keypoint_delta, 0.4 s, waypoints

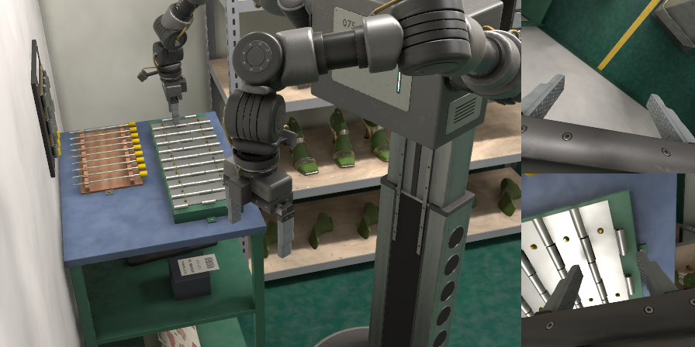R -292 1035 1972, 0 100 0, -25 0 97, 72. L -18 691 909, 0 100 0, 66 0 -75, 110. Base. Camera 1105, -1 54 84, 100 2 0

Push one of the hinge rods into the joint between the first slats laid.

R499475494500500499500501499 L501500500 B500500500
